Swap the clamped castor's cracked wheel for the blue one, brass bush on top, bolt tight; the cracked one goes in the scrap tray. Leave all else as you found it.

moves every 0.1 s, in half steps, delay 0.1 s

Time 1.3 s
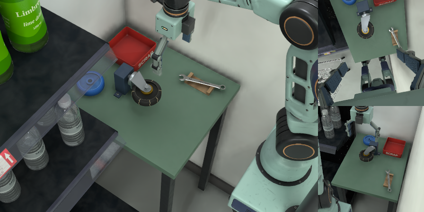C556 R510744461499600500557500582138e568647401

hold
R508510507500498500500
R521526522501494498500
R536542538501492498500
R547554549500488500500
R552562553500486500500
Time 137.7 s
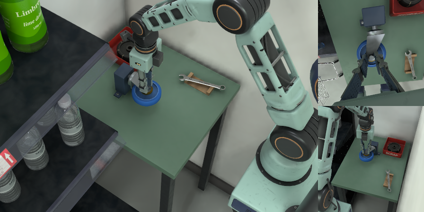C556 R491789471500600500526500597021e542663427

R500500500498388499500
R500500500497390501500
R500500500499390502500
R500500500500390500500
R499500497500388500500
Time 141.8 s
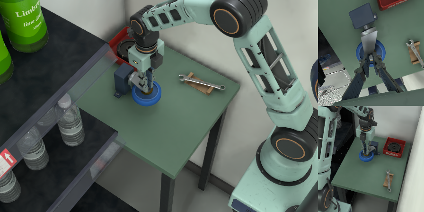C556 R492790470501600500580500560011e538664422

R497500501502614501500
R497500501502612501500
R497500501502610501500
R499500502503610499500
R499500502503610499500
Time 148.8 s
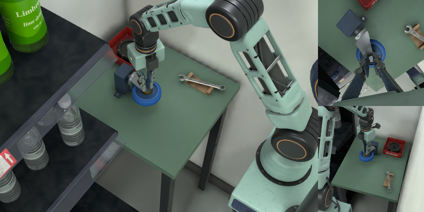C556 R491790471500600500589500546011e537664422

hold
hold
hold
hold
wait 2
R506484502500496500500
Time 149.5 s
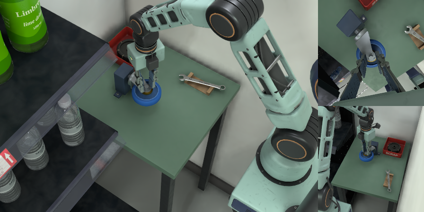C556 R491790471500600500588500547027e537664422

R517470507500492500533
R543474517500484500500
R564490528500474500500
R578500536498468499500
R584500538498466499500
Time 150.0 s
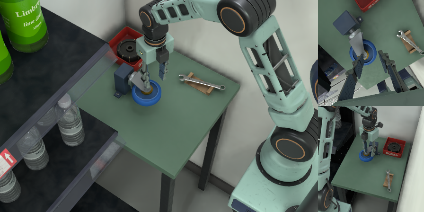C556 R502785476500600500580500560060e546660424

R586500537500464500500
R586500537500464500500
R585500536500466500500
R584502538500466500500
R580512537501464498500
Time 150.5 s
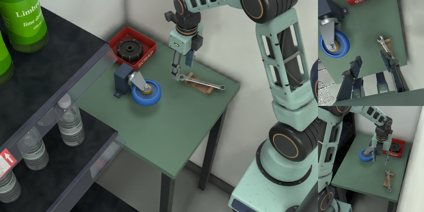C556 R525785486499600500556500583060e558657429

R573530532501466498500
R552556521500472500500
R528572511500480500500
R509564504501486498500
R502544501501492498500
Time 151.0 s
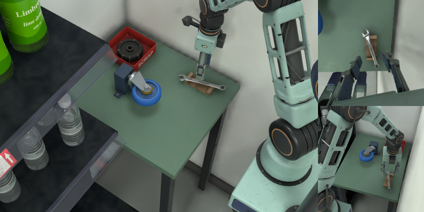C556 R539798493500600500533500594060e559662440

R500522500
hold
hold
hold
R500516500500500500465
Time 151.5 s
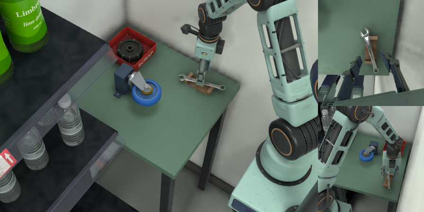C556 R539802493500600500531500595060e559664442

R500534500500502500500
R500538500
R500532500
R501526498
R500522500
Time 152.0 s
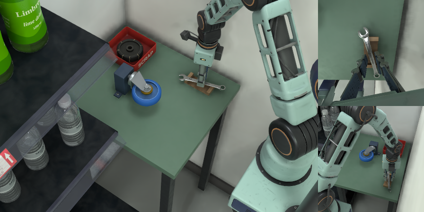C556 R539811493500600500532500595025e556668447

R501514498
hold
hold
R500498500500500500475
hold
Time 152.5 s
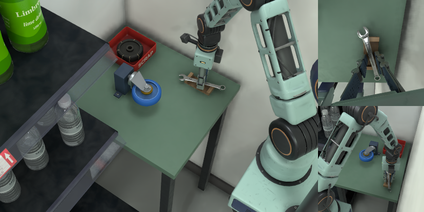C556 R540813493500600500532500595024e556669448

hold
hold
hold
hold
hold
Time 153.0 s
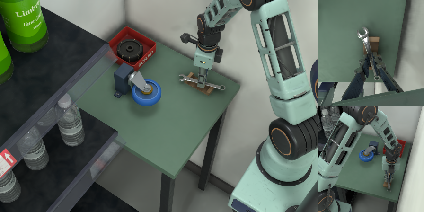C556 R540813493500600500532500595012e556669448

hold
R500476500500498500500
R498450499500494500500
R494428493500482500500
R489420491500470500500
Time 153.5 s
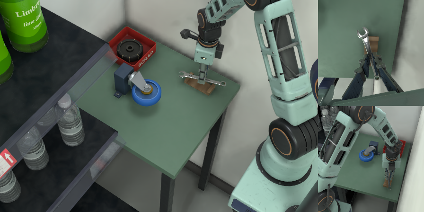C556 R539803492500600500526500597011e559664442

R487420488500464500500
R486428488500462500500
R483446484498462499500
R480466481498462499500
R474482479497462501500
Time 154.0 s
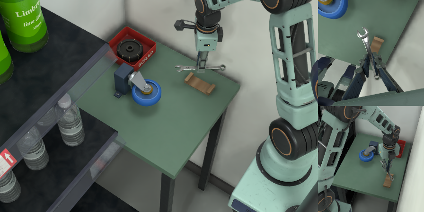C556 R535787488500600500490500600011e564656432

R475488477499462502500
R475494477500464500500
R474500474500462500500
R472502474500462500500
R473500476500462500500
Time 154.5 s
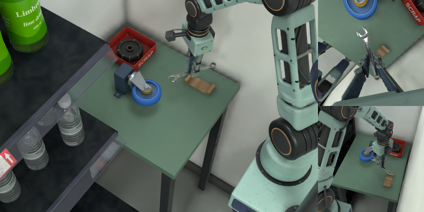C556 R527785481500600500455500590011e565655429

R473498476500464500500
R473500476499464502500
R474500474499462502500
R473500476500462500500
R471500475500462500500
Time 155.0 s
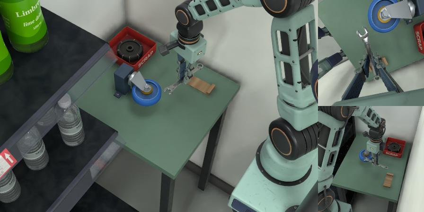C556 R520785474500600500427500568011e564655428

R474500474500462500500
R474498474500462500500
R474498474499462502500
R473500476497464501500
R473500476498464499500
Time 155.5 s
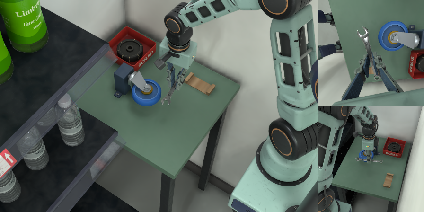C556 R513785467500600500407500538011e563655428

R473500476500462500500
R474500474500462500500
R474500474500462500500
R473500476500462500500
R473500476499462502500
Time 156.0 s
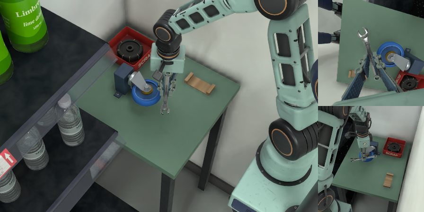C556 R506785461500600500400500502011e561655428

R474500474499464502500
R473500476500464500500
R473502476500462500500
R480512481500464500500
R489520489499472502500
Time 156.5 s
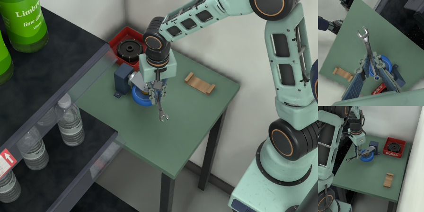C556 R499786454500600500405500468011e558657429

R495514496499484502500
hold
hold
hold
R502500501
R504500502
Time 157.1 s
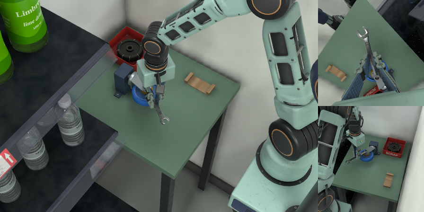C556 R498788454499600500408500461011e558657430

R504500502501500498500
hold
R500502500
R501504498
R501506498
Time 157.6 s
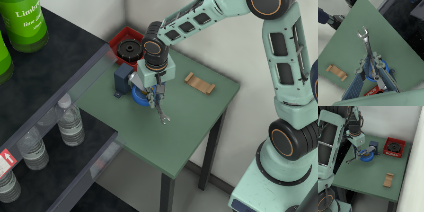C556 R499789454500600500408500461011e557658430

R500506500
R500500500
hold
hold
hold
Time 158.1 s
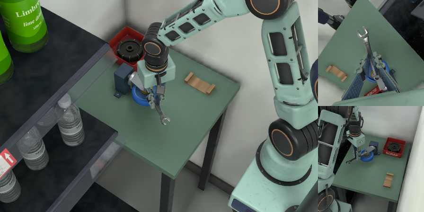C556 R499789454500600500408500461011e557658431

hold
hold
R500500500
R500502500499500502500
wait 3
R500502500
R500504500
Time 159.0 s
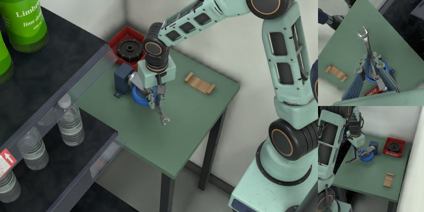C556 R499790454500600500408500461011e557658431

R500506500
R500506500
hold
R500500500
hold
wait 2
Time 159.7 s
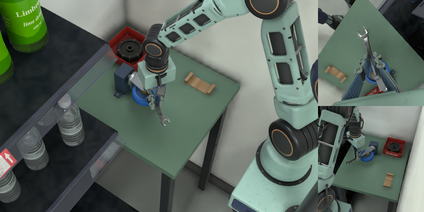C556 R499790454500600500408500461011e557658431

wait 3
R496500498499506497500
R491500496499514497500
R489500495498516499500
R491500496500516500500
R490500498500516500500
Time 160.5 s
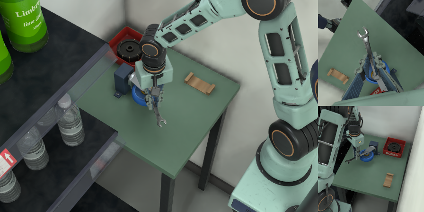C556 R497790453500600500404500471011e555659431

R488500497498518499500
R488500497498518499500
R488500497498518499500
R487500499498518499500
R487500499498518499500
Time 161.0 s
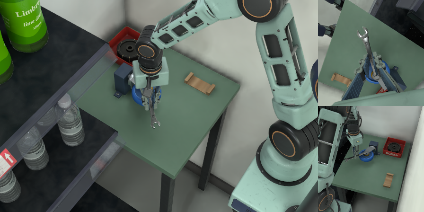C556 R495790453501600500401501486011e553659430

R487500499497518501500
R487500499499520502500
R487500501500520500500
R485500500498520499500
R500500500500500500500
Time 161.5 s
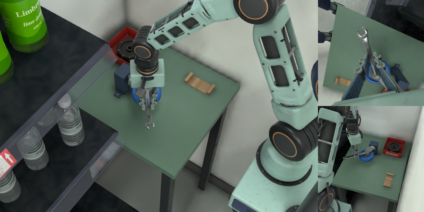C556 R493791452502600500400502497012e550660430

hold
hold
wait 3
R496500500499506502500
R494500500498508504500
R494500500
